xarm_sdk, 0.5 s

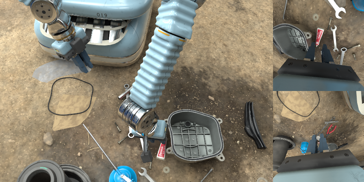R 409 84 208, 11 34 -93, -89 46 7, 13. L 555 347 74, -15 29 -95, -7 -96 -28, 26. Camera 880 337 844, -54 -10 -84, -18 98 0
right.set_servo_cartesian([408.7, 84.0, 207.8, 176.0, 20.5, -118.9])
right.set_gripper_position(120)
left.set_servo_cartesian([555.1, 347.2, 74.4, -163.6, 9.7, -1.3])
left.set_gripper_position(232)

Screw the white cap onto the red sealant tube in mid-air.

right.set_servo_cartesian([408.8, 84.1, 207.7, 176.0, 20.5, -118.9])
right.set_gripper_position(93)
left.set_servo_cartesian([547.9, 362.7, 28.7, -163.5, 9.6, -1.4])
